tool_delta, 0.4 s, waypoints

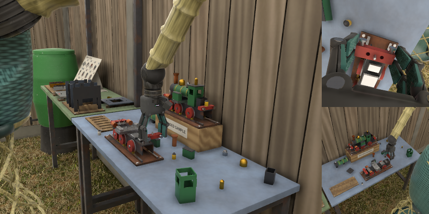R -23 370 995, 1 100 0, -85 1 -53, 72. Base. Camera 484, 0 26 97, 100 -2 0

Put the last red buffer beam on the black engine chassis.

R478513507500499503489 B500500500
